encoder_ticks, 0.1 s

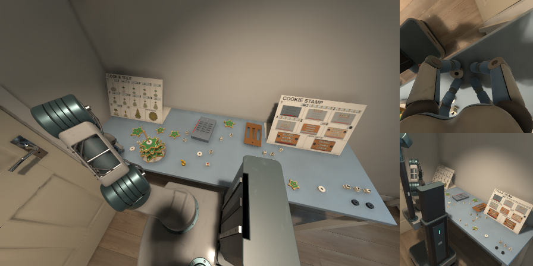R joints 3 30 30 106 0 45 43, 550 -219 17, 0 0 -100, 25 -97 0, 38, tips 0 -31 156, 25 0 155, 0 26 155, -29 0 156. Torso joints 575. Base. Head -78 50. Camera -44 88 703, 13 -63 -77, -98 -21 0
2080,2392,2387,3249,2047,2560,2534,38,0,-31,156,25,0,155,0,26,155,-29,0,156,575,0,0,2048,1162,2616

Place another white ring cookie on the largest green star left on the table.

2080,2390,2364,3248,2052,2580,2526,36,0,-29,155,27,0,156,0,27,156,-27,0,156,575,0,0,2048,1162,2616
